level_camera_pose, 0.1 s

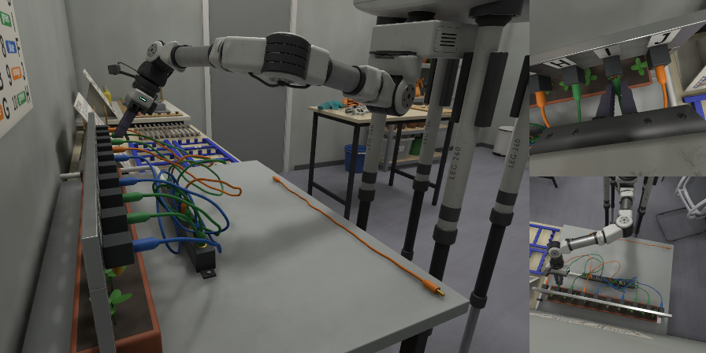R -374 196 880, -49 84 -24, -44 0 90, 13. Base. Camera 370, 1 33 94, 100 -3 0
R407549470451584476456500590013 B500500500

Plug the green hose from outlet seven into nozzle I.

R404549468450583476456500590000
